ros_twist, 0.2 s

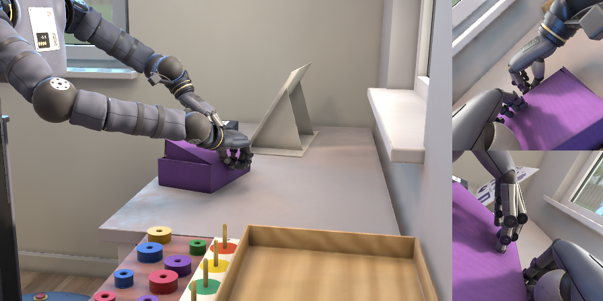R 637 -2 56, 8 45 -89, 51 75 42, 0, tips 14 41 124, 21 51 126, 4 50 125, -13 51 122, -27 53 109. L 531 43 100, 0 -7 -100, -96 27 -2, 93, tips 14 5 124, 21 -102 124, 4 -106 123, -12 -100 121, -27 -90 109. Base. Camera 922 -1394 436, -21 95 -24, 98 22 0

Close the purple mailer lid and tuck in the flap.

right_twist: {linear: {x: 0.000, y: 0.000, z: 0.000}, angular: {x: 0.00, y: 0.00, z: 0.00}}
right_gripper: {position: 0.000}
right_thumb: {thumb_x: 0.000, thumb_y: 0.000, thumb_z: 0.000}
right_index: {index_x: 0.000, index_y: 0.000, index_z: 0.000}
right_middle: {middle_x: 0.000, middle_y: 0.000, middle_z: 0.000}
right_ring: {ring_x: 0.000, ring_y: 0.000, ring_z: 0.000}
right_little: {little_x: 0.000, little_y: 0.000, little_z: 0.000}
left_twist: {linear: {x: -0.014, y: 0.001, z: -0.013}, angular: {x: 0.02, y: 0.15, z: 0.00}}
left_gripper: {position: 0.082}
left_thumb: {thumb_x: 0.000, thumb_y: 0.024, thumb_z: 0.001}
left_index: {index_x: 0.000, index_y: -0.014, index_z: 0.002}
left_middle: {middle_x: 0.000, middle_y: -0.014, middle_z: 0.000}
left_ring: {ring_x: 0.000, ring_y: -0.017, ring_z: 0.003}
left_little: {little_x: 0.001, little_y: -0.021, little_z: -0.012}
cmd_vel: {linear: {x: 0.000, y: 0.000}, angular: {z: 0.00}}
